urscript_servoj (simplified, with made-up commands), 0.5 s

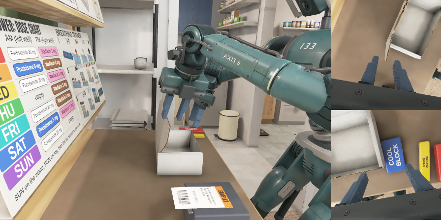R joints 62 37 -67 123 58 -102 77, 409 -120 116, 27 0 -96, -2 -100 0, 76. L joints 77 43 -62 97 85 -87 -30, 524 153 214, 21 -33 -92, -97 -19 -16, 31. Torso joints 379. Base. Camera 596 795 387, -8 -97 -24, -100 7 3
right: servoj([1.0854, 0.6495, -1.1763, 2.1526, 1.0167, -1.7885, 1.3369])
right: rq_move(78)
left: servoj([1.3396, 0.7512, -1.0887, 1.6985, 1.4786, -1.5101, -0.5195])
left: rq_move(184)
set_torso([0.379])
set_base([0.000, 0.000, 0.0000])

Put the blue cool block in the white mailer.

right: servoj([1.0378, 0.7451, -1.2446, 2.1758, 1.0265, -1.7010, 1.3390])
left: servoj([1.3397, 0.7513, -1.0890, 1.6996, 1.4778, -1.5103, -0.5185])
